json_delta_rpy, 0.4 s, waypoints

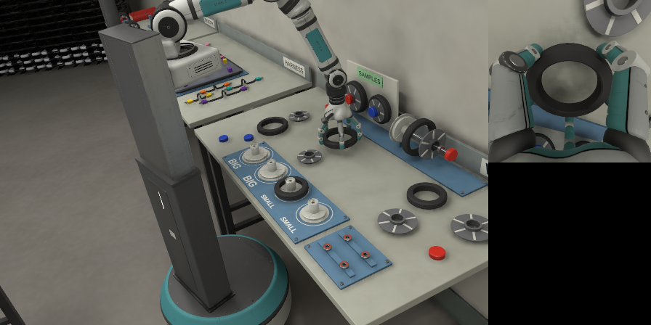R 507 -311 50, 0 -1 -100, 66 75 0, 132, tips 0 -75 148, 71 -24 147, 44 60 147, -44 59 147, -70 -24 147. Base. Camera -636 -1384 957, 46 72 -53, 77 -61 -17

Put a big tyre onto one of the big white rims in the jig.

{"arm": {"position": {"x": -141.4, "y": 35.1, "z": 42.3}, "rotation": {"roll": 0.1, "pitch": 0.1, "yaw": 0.0}, "grip": 0.74, "thumb": {"thumb_x": 0.0, "thumb_y": 14.8, "thumb_z": 1.3}, "index": {"index_x": -26.7, "index_y": 10.1, "index_z": 0.0}, "middle": {"middle_x": -16.3, "middle_y": -21.8, "middle_z": 0.7}, "ring": {"ring_x": 16.3, "ring_y": -20.7, "ring_z": 0.8}, "little": {"little_x": 26.0, "little_y": 9.0, "little_z": 0.8}}, "base": {"forward": -0.1, "left": 0.0, "turn_left": 0.0}}
